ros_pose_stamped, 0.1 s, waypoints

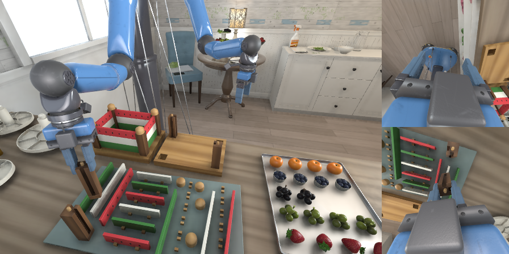R 350 -684 186, 14 -14 -98, -67 -75 1, 29. L 532 -15 165, 0 0 -100, 0 -100 0, 94. Base. Camera 767 -806 539, -46 68 -57, 83 55 -1
right_pose: {position: {x: 0.3500, y: -0.6842, z: 0.1863}, orientation: {x: 0.930, y: -0.354, z: 0.092, w: 0.039}}
right_gripper: {position: 0.0292}
left_pose: {position: {x: 0.5318, y: -0.0146, z: 0.1651}, orientation: {x: -1.000, y: 0.000, z: 0.000, w: 0.000}}
left_gripper: {position: 0.0940}
base: {forward: 0.0000, left: 0.0000, turn_left: 0.000}

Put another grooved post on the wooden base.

right_pose: {position: {x: 0.3649, y: -0.6107, z: 0.1859}, orientation: {x: 0.924, y: -0.371, z: 0.091, w: 0.038}}
right_gripper: {position: 0.0000}
left_pose: {position: {x: 0.5321, y: -0.0143, z: 0.1646}, orientation: {x: -1.000, y: 0.000, z: 0.000, w: 0.000}}
base: {forward: -0.0001, left: -0.0003, turn_left: 0.000}
